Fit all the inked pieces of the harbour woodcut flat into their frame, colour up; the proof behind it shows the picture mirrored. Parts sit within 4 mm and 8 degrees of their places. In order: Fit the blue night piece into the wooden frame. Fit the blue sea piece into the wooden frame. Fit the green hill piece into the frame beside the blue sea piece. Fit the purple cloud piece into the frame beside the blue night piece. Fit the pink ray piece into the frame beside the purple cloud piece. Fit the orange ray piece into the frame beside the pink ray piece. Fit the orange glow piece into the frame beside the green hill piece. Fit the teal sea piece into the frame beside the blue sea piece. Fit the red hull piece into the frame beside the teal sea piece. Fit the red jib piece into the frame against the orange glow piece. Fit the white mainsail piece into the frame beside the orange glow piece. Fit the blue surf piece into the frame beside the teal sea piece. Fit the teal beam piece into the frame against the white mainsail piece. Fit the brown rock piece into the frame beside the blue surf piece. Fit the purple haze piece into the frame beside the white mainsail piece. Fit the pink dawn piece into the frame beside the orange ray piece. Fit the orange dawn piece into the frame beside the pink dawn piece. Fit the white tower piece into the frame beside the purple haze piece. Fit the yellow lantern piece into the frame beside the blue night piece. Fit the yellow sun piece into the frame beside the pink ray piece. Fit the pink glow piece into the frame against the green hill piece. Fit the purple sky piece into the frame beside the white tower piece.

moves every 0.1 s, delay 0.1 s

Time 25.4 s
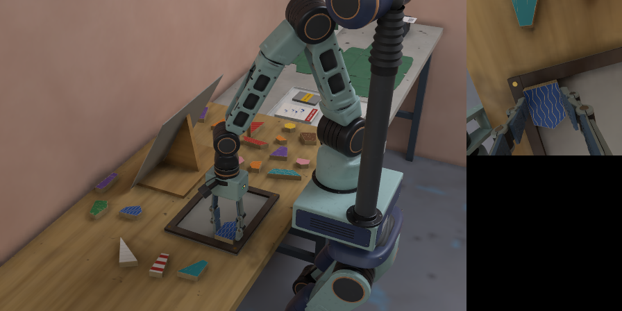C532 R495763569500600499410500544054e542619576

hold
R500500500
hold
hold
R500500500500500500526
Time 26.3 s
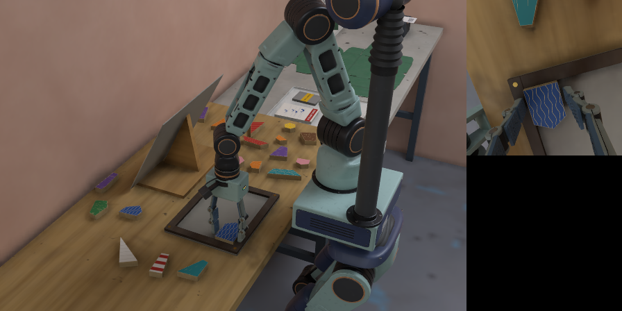C532 R496764569500600499410500544072e542619576

hold
R499494500500499500500
R497483501500496500500
R485477505500490500500
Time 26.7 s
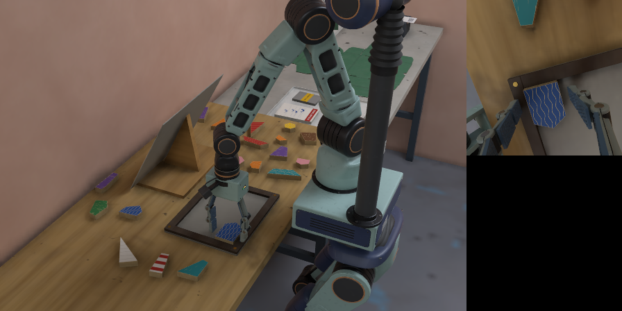C532 R495763569500600499410500544080e542619576

R467478511500482500500
R452485516500475499500
R446493519501470499500
R444498520500468500500
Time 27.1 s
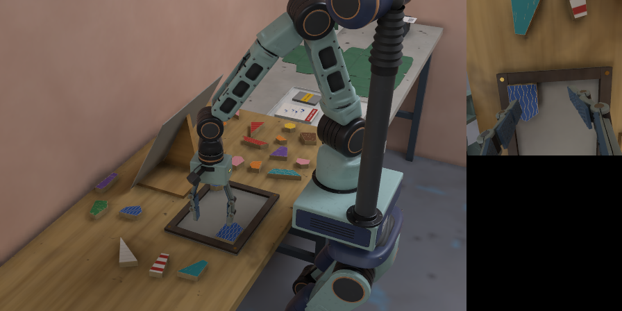C532 R483753573500600499402500520080e541619579

R444500519500466500500e463518502
R445500519500465501500e464519505
R448501518500466501500e465520509
R448501518499467501500
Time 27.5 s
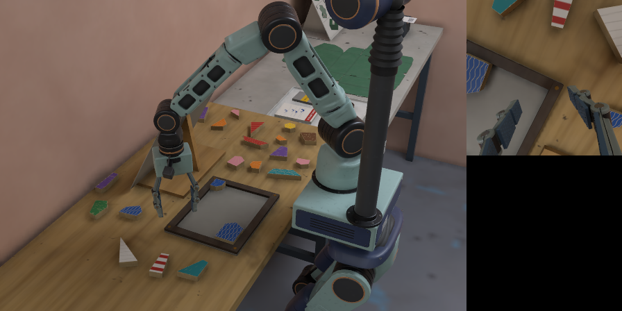C532 R458753582501600500405501469080e524627580

R448501518499467501500
R446500519500466501500
R446501518500466501500
R445501518500467501500
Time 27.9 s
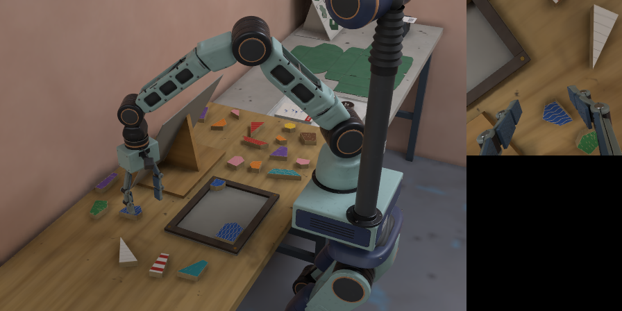C532 R434753589501600500432501426080e508638587

R446502518499470501500
R450503517499473502500
R458504514500479502500
R469504510500485502500
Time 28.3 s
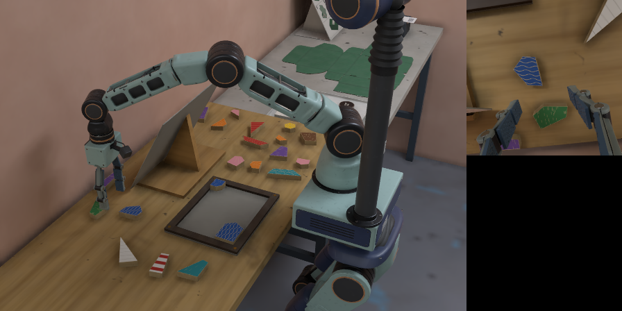C532 R411753597502600500473500404080e493657595

R479507506500490501500
R488506504500495501500
hold
hold
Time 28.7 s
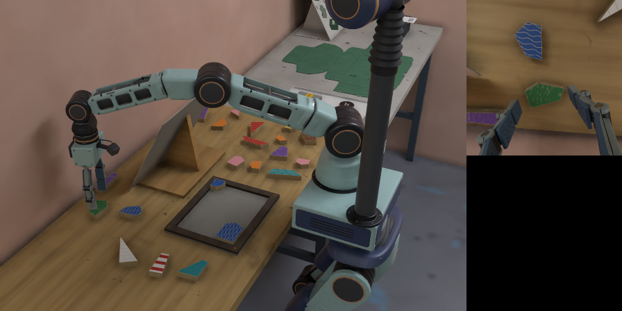C532 R401756600501600500489500401080e487671598

hold
hold
R499507499500500500507
R499513498
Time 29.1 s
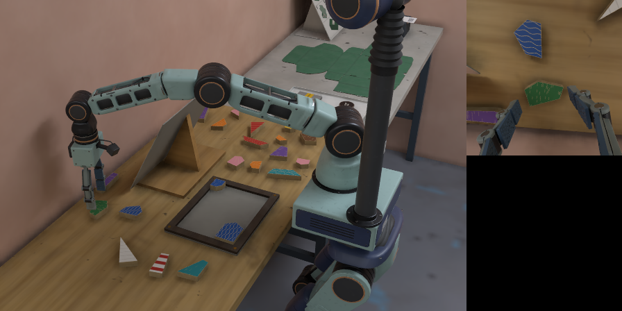C532 R401756600500600500489500401080e487670598

R499516498
R500514499
R500513500
R500511500
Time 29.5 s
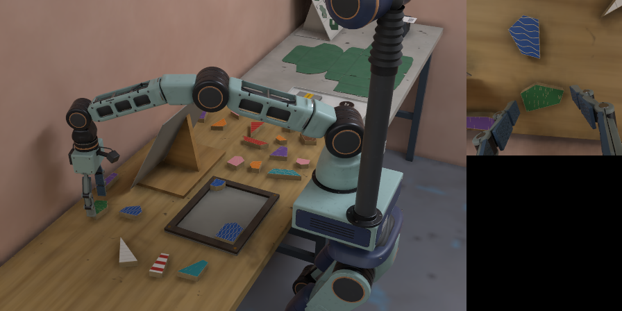C532 R401762600501600500489500401087e486673598

R500506500
hold
R500500500
hold
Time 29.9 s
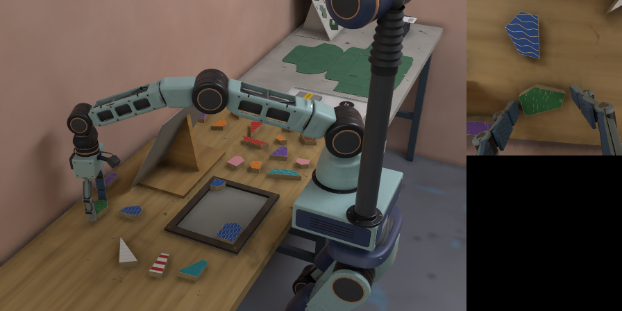C532 R401765600500600500489500401087e485675598

R500500500500499500479
hold
hold
hold
hold
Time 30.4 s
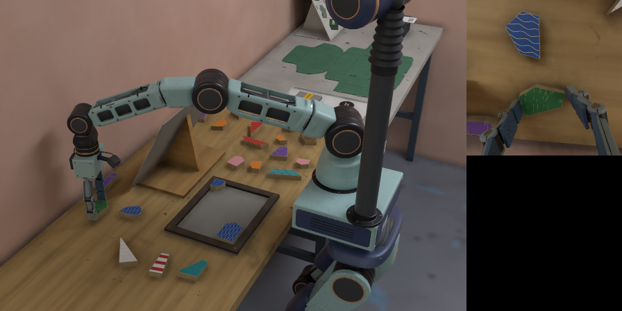C532 R401765600500600500490500400071e485674598

hold
R500498500500500500494
R502490499500498500500
R506481496500494500500
